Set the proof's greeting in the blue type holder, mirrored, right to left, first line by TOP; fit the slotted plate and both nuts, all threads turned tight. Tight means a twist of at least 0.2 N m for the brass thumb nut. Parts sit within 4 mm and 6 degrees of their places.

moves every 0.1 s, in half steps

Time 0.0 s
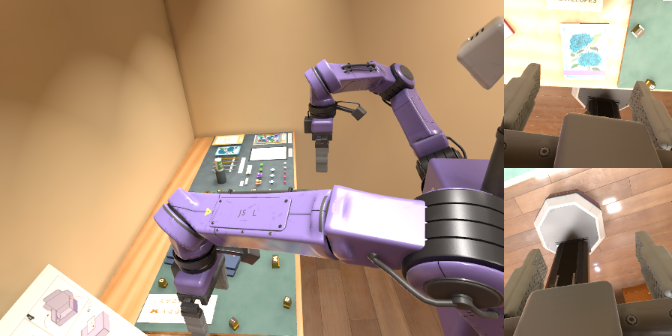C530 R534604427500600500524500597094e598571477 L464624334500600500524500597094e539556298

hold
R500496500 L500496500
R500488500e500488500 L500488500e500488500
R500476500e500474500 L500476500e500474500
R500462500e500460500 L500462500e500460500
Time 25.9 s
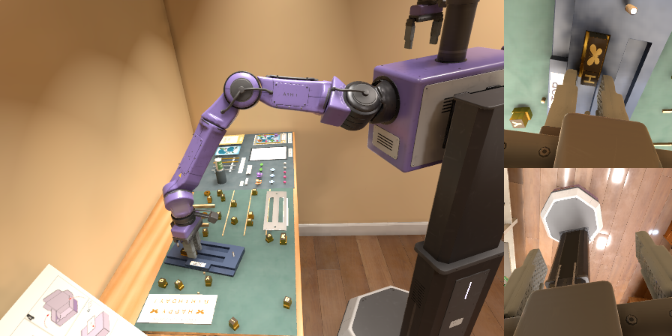C530 R644559535500600500597500526094e718525503 L433669420501600500532500595024e486554441

L500460517501498502500
L502480538500496500504
L502496577500492500500
L498500612500490500500e513502568
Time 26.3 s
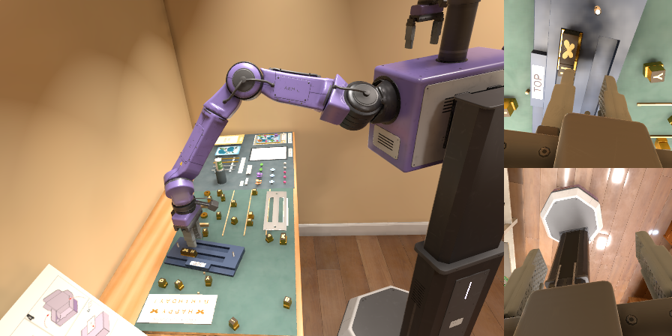C530 R644559535500600500597500526094e718525503 L433665429500600500529500596028e488549445

L499500637500486500500e520502580
L502500645499486498500
L503498647500486500500
L503500647500486500500
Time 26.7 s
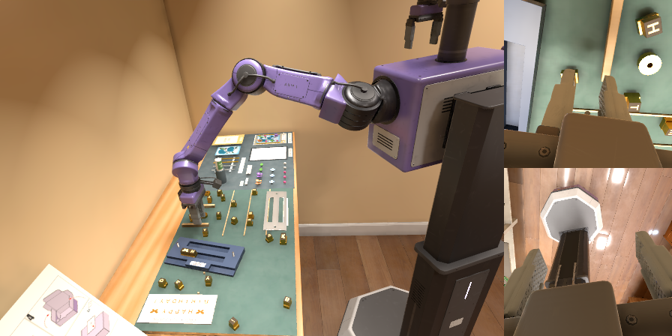C530 R644559536500600500597500526094e718525503 L433665456500600500520500598028e492551460

L500500646500486500500
L500500646500486500500
L500504644500486500500
L501510637502486499500
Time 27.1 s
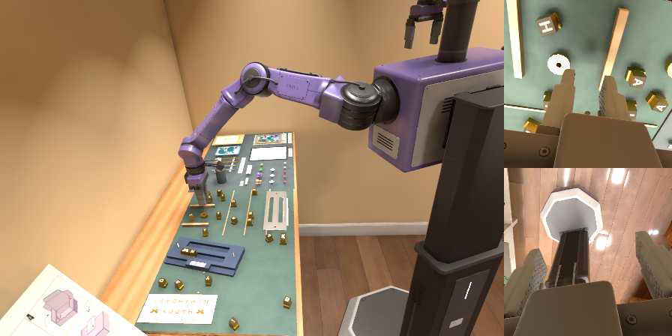C530 R644559535500600500597500526094e718525503 L433666484500600499511501599028e497556473

L502514604502490499500
L502514566502492499500
L499508530
L500502511501498502500
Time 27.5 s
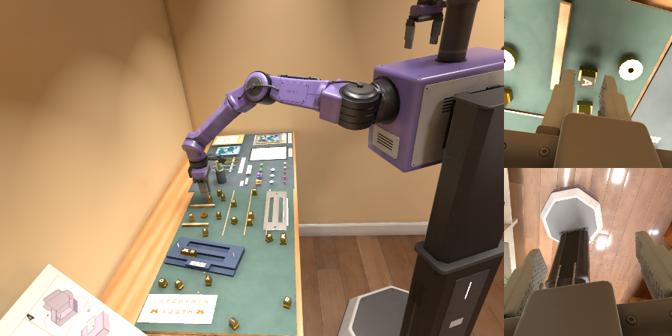C530 R644559535500600500597500526094e719525503 L434668496501600500507500600028e499564477

hold
hold
hold
L497510499500498500500
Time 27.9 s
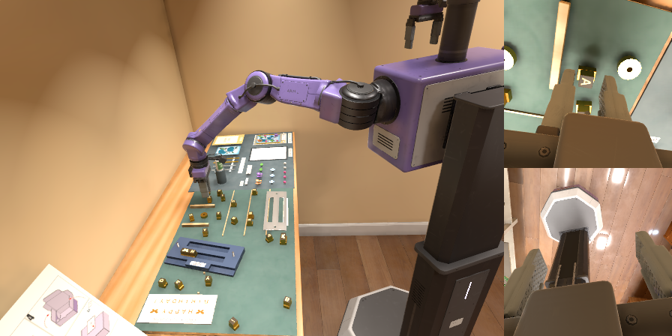C530 R644559535500600500597500526094e718525503 L434668496500600500507500600028e499564477

L497520499e498522501
L499526498e496528501
L500526500e501524502
L500520500
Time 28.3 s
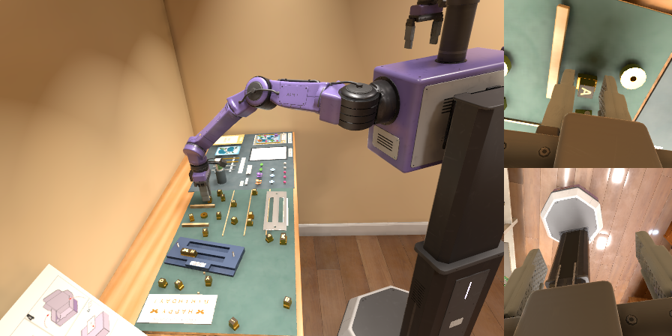C530 R644559535500600500597500526094e718526503 L434673496500600500506500600028e499568477

L500512500500498500472
hold
L500502500
hold
L500498500
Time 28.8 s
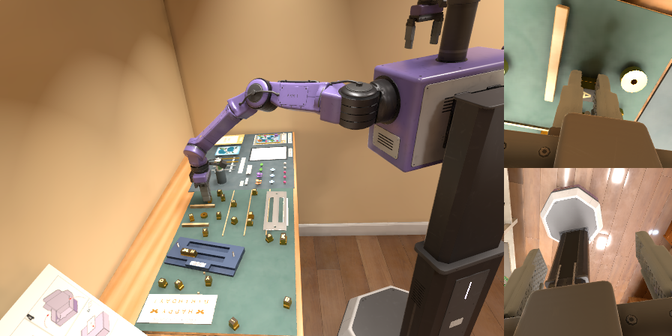C530 R644559535500600500597500526094e719525503 L434674496500600500505500600015e499569477

L500476500
L501452497
L502436489500488500500
L504440473500472500500
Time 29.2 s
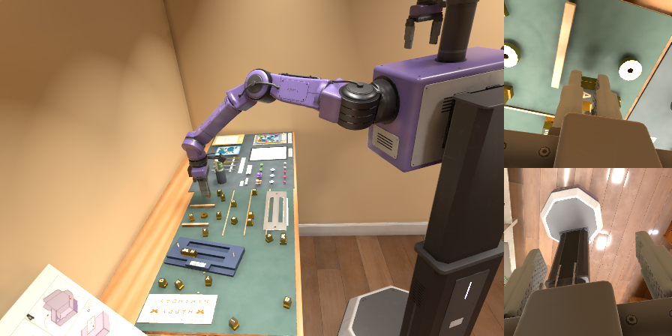C530 R644559535500600500597500526094e718525503 L434665495500600500500500600015e500562478

L504460443500440500500
L504482415500412500500
L503498396499392498500e497476486
L505502391499384498500e494482485
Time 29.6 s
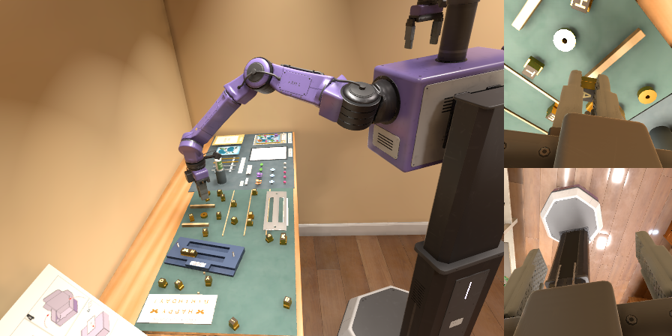C530 R644559535500600500597500526094e718525503 L434662481500600500454500589015e500554476

L507500390500384500500e492486484
L507498390500384500500e490486480
L507498390500384500500
L505500391500384500500
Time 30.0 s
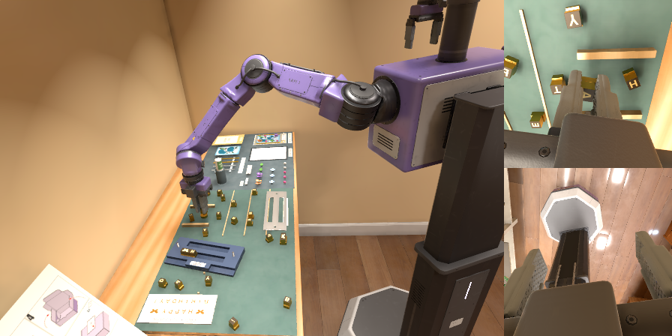C530 R644559535500600500597500526094e718525503 L435661458500600501403500523015e498552472

L505502391498384501500
L505500391497384499500
L505498391499384498500e482508470
L505500391500384500500
